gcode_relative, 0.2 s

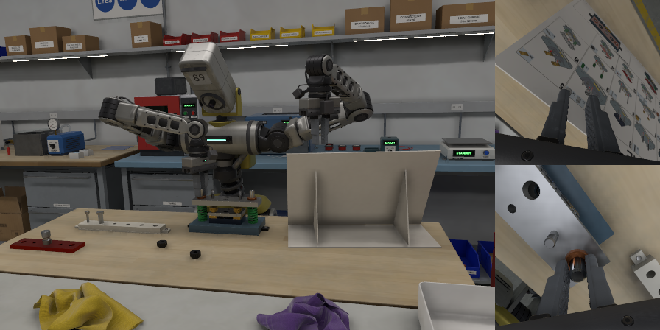R 296 3 120, 1 0 -100, 91 -41 1, 19. L 332 394 296, 1 0 -100, -66 75 0, 19. Base. Camera 1564 522 467, -95 -27 -19, -26 96 -4

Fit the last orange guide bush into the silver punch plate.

T1 G91 G1 X0.0 Y0.0 Z8.0 A0.0 B0.0 C0.0 S19.0
